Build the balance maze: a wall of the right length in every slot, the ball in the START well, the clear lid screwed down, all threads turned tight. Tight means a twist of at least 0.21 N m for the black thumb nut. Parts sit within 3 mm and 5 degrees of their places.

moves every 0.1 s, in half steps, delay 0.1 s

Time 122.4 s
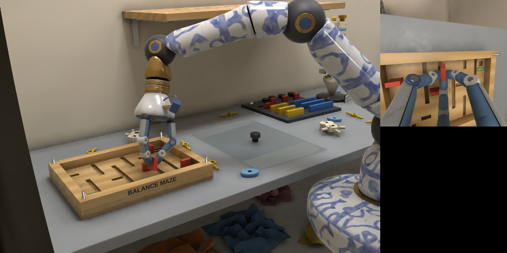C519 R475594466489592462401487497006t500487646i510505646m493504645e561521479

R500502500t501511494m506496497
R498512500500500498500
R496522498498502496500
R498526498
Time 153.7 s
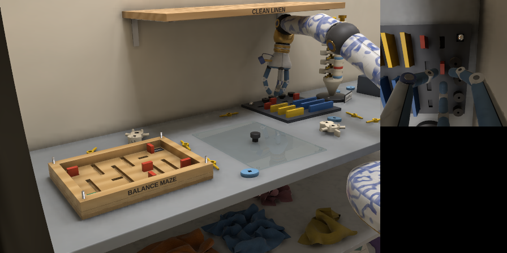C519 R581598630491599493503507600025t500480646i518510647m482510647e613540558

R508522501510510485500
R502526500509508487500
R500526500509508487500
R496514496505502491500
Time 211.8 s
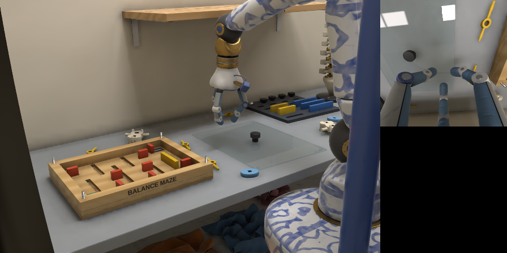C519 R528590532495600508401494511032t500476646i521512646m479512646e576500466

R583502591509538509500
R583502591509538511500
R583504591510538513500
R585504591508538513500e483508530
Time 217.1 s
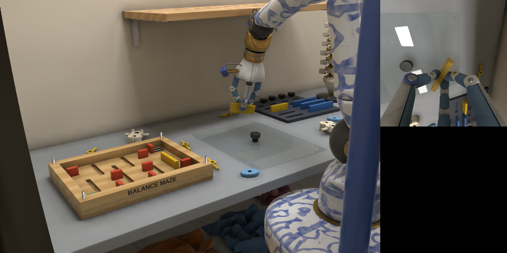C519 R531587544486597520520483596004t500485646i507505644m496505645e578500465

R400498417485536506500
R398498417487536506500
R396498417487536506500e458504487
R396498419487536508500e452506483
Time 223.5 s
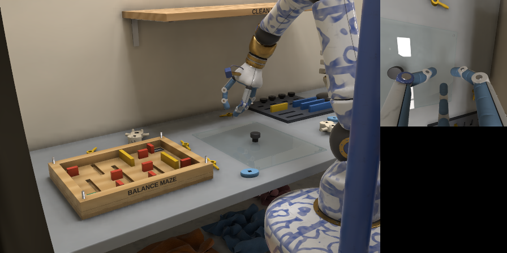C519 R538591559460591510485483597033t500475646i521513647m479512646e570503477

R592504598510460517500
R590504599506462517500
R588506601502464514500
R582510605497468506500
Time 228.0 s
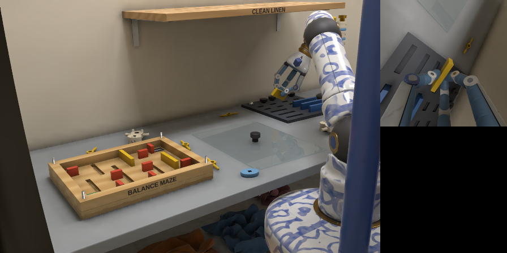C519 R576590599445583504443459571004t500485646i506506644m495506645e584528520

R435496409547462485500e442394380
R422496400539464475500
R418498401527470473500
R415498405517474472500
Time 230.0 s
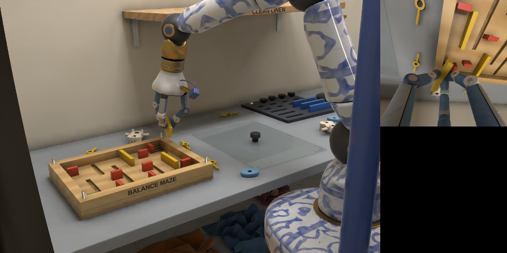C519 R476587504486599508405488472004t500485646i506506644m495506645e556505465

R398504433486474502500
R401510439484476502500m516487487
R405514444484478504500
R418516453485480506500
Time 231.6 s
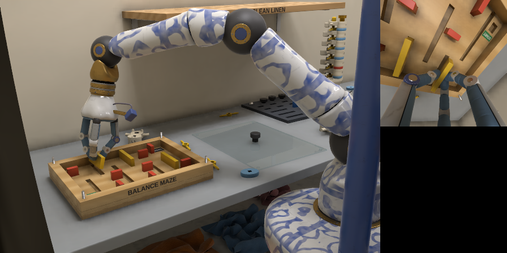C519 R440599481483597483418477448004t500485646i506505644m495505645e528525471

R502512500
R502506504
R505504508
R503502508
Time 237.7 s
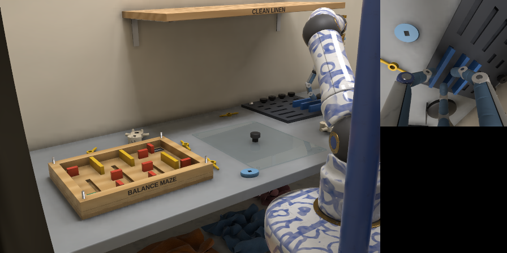C519 R615596604492599512451486586033t500476647i521513646m479512646e586532523

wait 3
R498498500
hold
hold
R500500500
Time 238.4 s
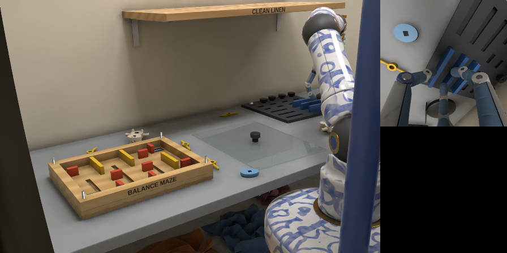C519 R615596604492599512451486586033t500476647i521513646m479512646e585532523

hold
R500508500496500496500
R500522502489500491500
R500532504485500490500t500505500i497498500m504498500
R500532504485500490500
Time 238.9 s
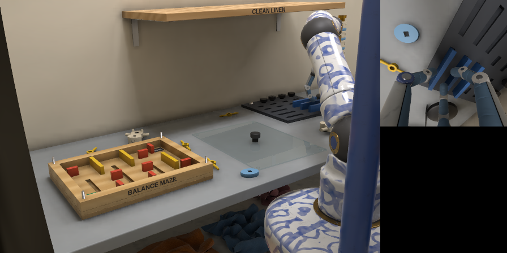C519 R615601604498600503450496586029t500478647i520512646m480512646e585536526

R500524502489500493500t500505500i497498500m504498500
Rt500505500i497498500m504497500
Rt500505500i497498500m504497500
Rt500505500i497498500m504497500
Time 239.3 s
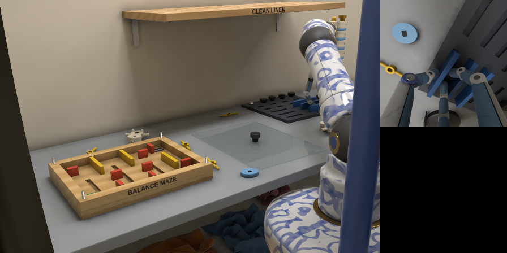C519 R615604604500600500450500586019t500484647i516510646m485509647e585540528

Rt500505500i496498500m504498500
Rt500500499i496498500m505497500
Rt500499499i496498500
Ri501500500m505496499
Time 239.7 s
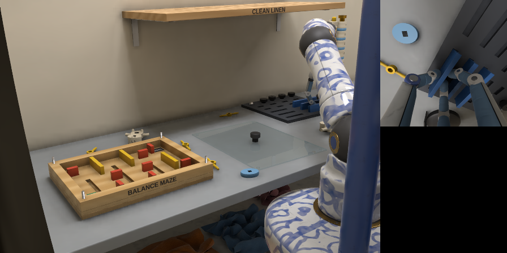C519 R615603604500600500450500586015t500484647i513508647m488508647e585540528

Rt500501500i500499500m501498499
Rt500508497i493495496m508495495
Rt500515493i484490491m515491490
R500488500t500518490i479488486m520487486
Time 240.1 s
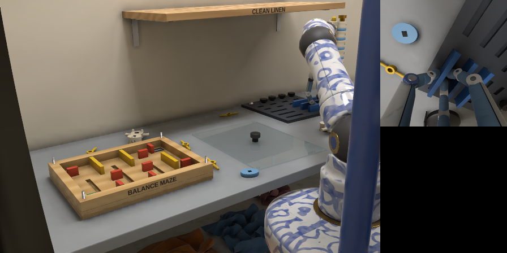C519 R615604604500600500450500586008t500485646i509506645m493506645e585540528

R500470500t500518490i485489489m515488488
R500466498504500502500i488490491m513488490
R504480496511500507500i489489492
R503484494517500510500m512487491
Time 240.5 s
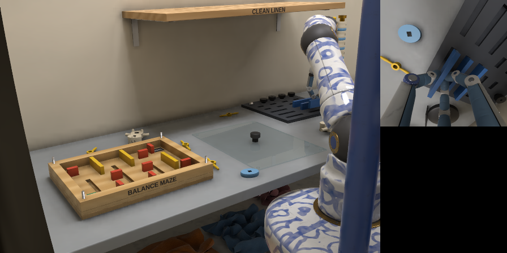C519 R615598604497600506450494586005t500485646i507506644m495506644e586536526

R505480493519500512500
R496470484520498514500
R481460470519494512500i489488491m511486490
R456460449517486506500
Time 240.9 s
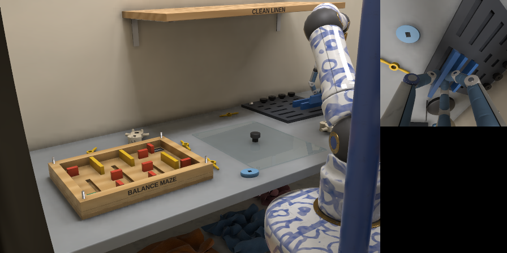C519 R613592601488598519449478583005t500485646i507505644m495506644e584524516

R432470429506480499500i490488491m510485490e459432418
R417482421497478494500e453444419
R408490418493476491500
R406492416491474489500m509485491
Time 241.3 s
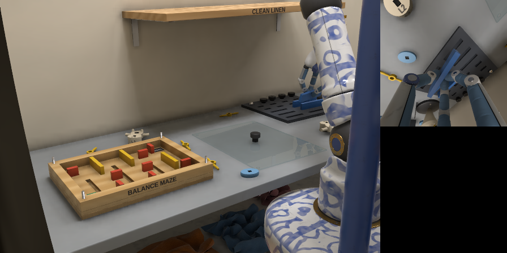C519 R596588584488597519436478573005t500485646i507505644m495505644e576510497

R404494414491474489500i491488492
R404496416491476491500
R404498416491476491500
R404498418491474491500t500519490m508485492
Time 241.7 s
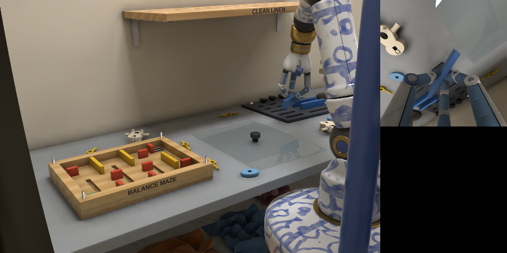C519 R572587563493599512420487559005t500485646i507505644m495505644e575503480

R404498416491474493500
R404498416493474495500i492487493m507485492
R404498418493474495500
R402498418493474495500
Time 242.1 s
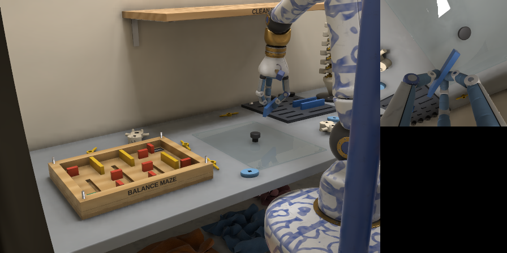C519 R554587547495600508411492544005t500484646i507505644m495505645e579500468

R402498418493474495500
R404498418494474497500t500520489i493487493m506484492
R402498418494474499500
R402498418496476500500
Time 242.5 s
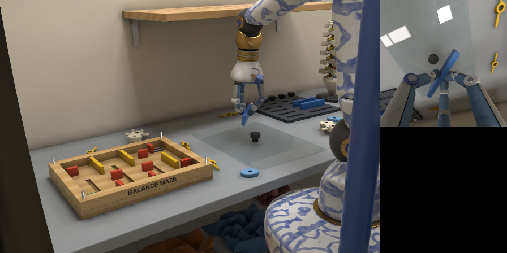C519 R533587529497600503403496525005t500484646i507505644m494504645e579499464

R402498418496476500500
R402498418496474500500i494487493
R402498418496474500500
R402498418496474502500t500520488i495486493m505485493
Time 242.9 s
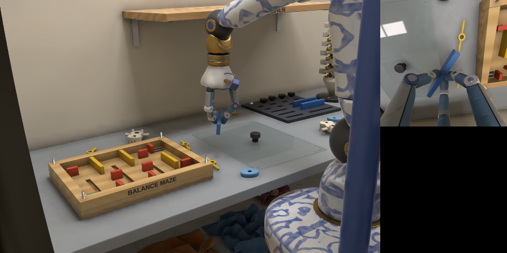C519 R509587509497600501400497504005t500484646i507504644m494504645e575500463

R404500418496474504500
R402500418496474504500
R402500418496474504500e447514490
R402500418497474506500e444516486
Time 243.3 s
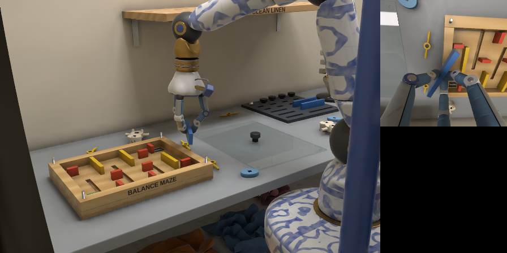C519 R490587493495600498401495486005t500484646i507504644m494504645e564502462

R402500418497474508500
R402502418497474510500
R402504418497474510500
R405508422497476512500
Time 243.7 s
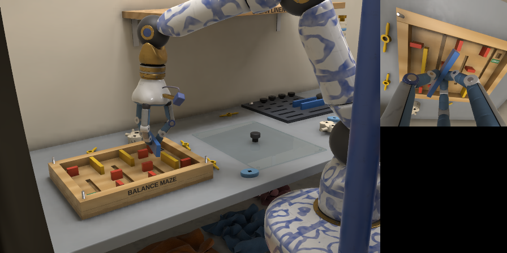C519 R466587473490599495407489465005t500484646i507504644m494504645e552506459

R411512427497478512500
R420516435497480512500
R431520445497482512500
R445518456497484510500
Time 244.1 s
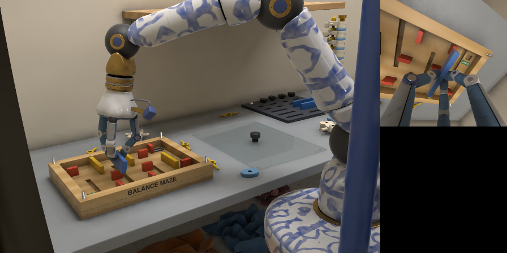C519 R451591460484598492414482453005t500484646i507504644m494504645e541512457

R458516465499488510500
R471512477499492508500t500522488i496487494
R487504491
hold
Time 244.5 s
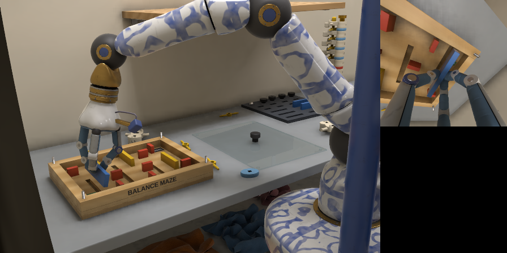C519 R445593455480597490418478447005t500484646i507504644m494504645e537515456

hold
hold
hold
R498510502
R496522502500500498500
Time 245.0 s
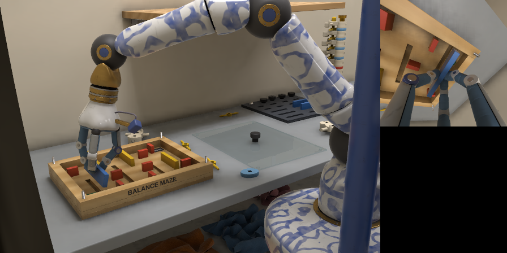C519 R445593455479597490418477447005t500484646i507504644m494504645e537515456

R496526502
R498524500
R500518500
R500510500
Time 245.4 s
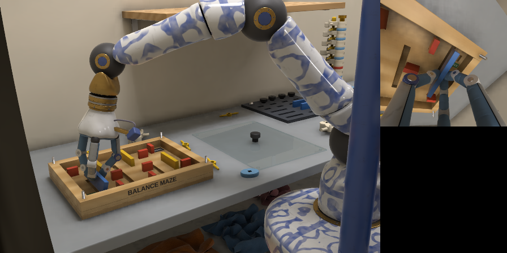C519 R444599455480598490418478447005t500484646i507504644m494504645e535517457

R504506502
R508502501
R508500499
R506502497502500498500
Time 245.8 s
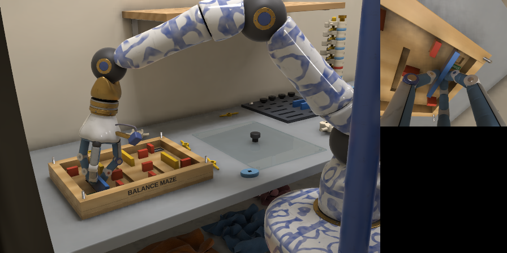C519 R445600455480597490418478447005t500484646i507504644m494504645e536516457

R500506496507500487500
R494508497511500475500
R487512495516500466500
R487514495518500466500
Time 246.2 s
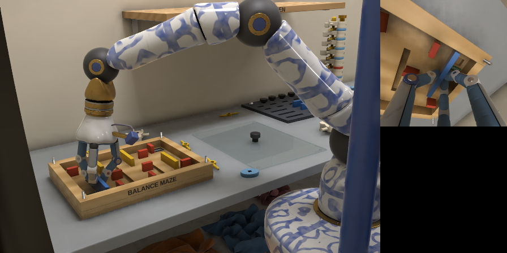C519 R444601454496600497416495446005t500484646i507504644m494504645e527524454

R492510497512500479500
R498502500
hold
hold
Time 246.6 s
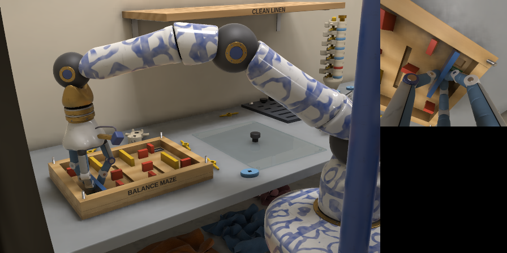C519 R443602454505600502416506447005t500484646i507504644m494504645e521531452

Rt500517491i495493496m506493496
R500500500t500506498i499496499m501496499
Rt500499500i501500500m499500500
R500500500t500498500i501500500m499500500
Ri502501500m498501500
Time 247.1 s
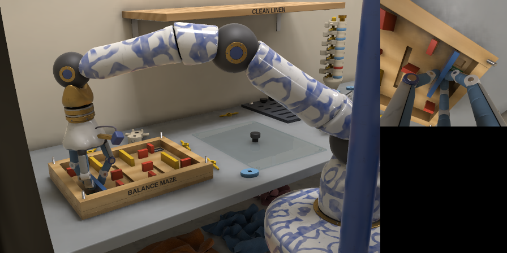C519 R443602454505600502416506447008t500482647i508505644m494505645e521531452

Rt500498499i503501500m497501500
R500498500i503501500m496501500
R500492500t500498500
R500476500t500499500
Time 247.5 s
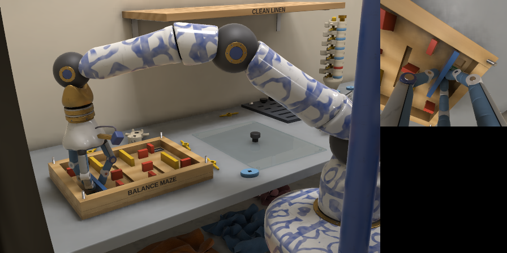C519 R443602454505600502416506446013t500480646i511506644m490506645e521531452

R504460504t500498500i505503501m493504501
R516454514500504500500t500496500i509505501m490505501
R531454529500510500500i509505502e532464502
R554464550500518502500m494503501
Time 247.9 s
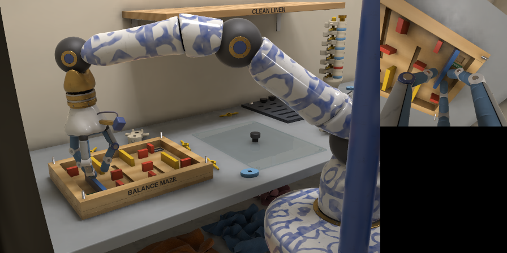C519 R447593457505600502414505450027t500476646i518510645m482510646e525526453

R576476566500522504500m497502501
R590486580500526504500m498501501
R594492584502528502500
R596496586502530502500
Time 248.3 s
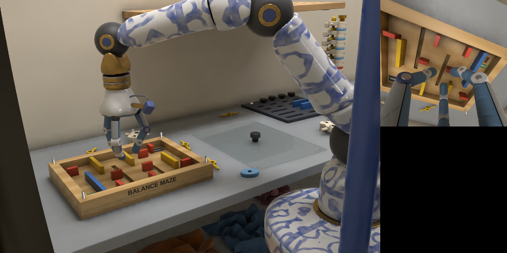C519 R468589476502600502405502470032t500476646i520512646m479512647e543511457

R596498588500530502500
R596498588500528500500
R596500588502528500500
R596500588502530500500
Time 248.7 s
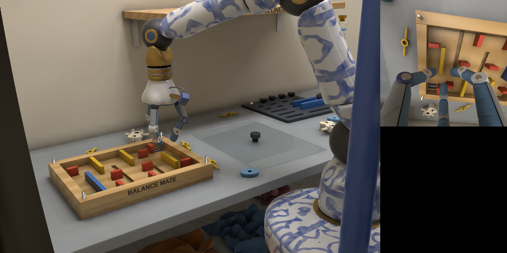C519 R489589495500600502400500491032t500476646i521512646m479512647e559504461

R596500588502530502500
R594500588504528502500
R596500588504528500500
R596500586502530502500
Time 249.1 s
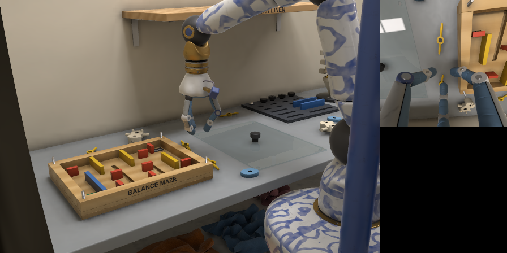C519 R511590514498600504401498514032t500476646i521512646m479512647e571500463

R596500586502530502500
R594502588504528502500
R594502588506528503500
R596500588507530505500
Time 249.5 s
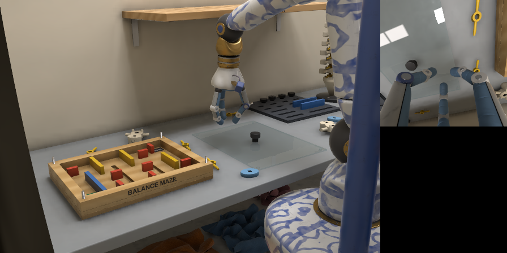C519 R529590531496600506406494532032t500476646i521512646m479512647e577500465

R596500588507530505500
R594502588507528505500
R594502588507528505500
R595500590507528507500e480508532
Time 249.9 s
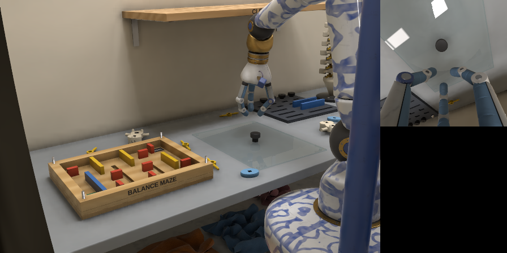C519 R553590552492599512417487554032t500476646i521512646m479512647e577500470

R595500590507528509500
R595502590507528509500
R595504590507530507500
R591506590507528509500
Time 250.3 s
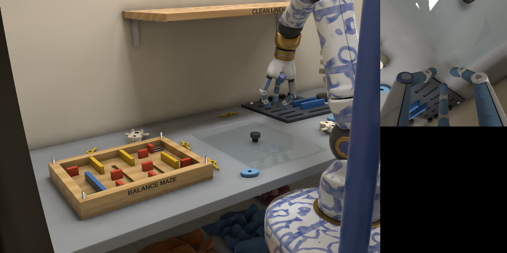C519 R571591569489598517430480569032t500476646i521512646m479512647e572504482

R586506589507526509500
R580508582505526508500
R567510573503522508500
R554510564503518506500
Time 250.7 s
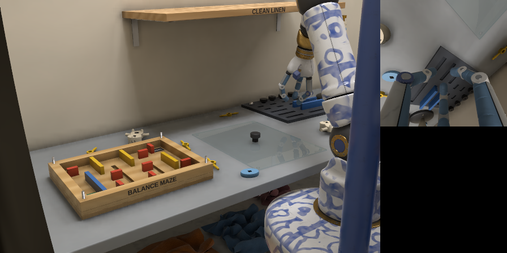C519 R589592587486597521446475580032t500476646i521512646m479512647e574511499

R542508552500514502500
R521504528500508500500
R505502509
hold
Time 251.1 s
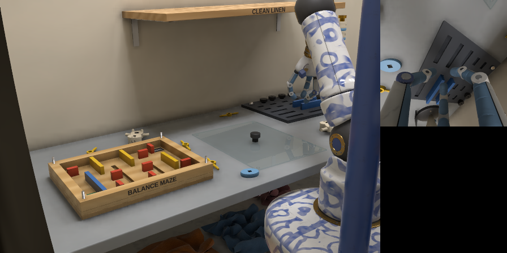C519 R595593594487597522451474584032t500476646i521512646m479512647e575516506

hold
B500499500
B500492500
B500480500
B501468500
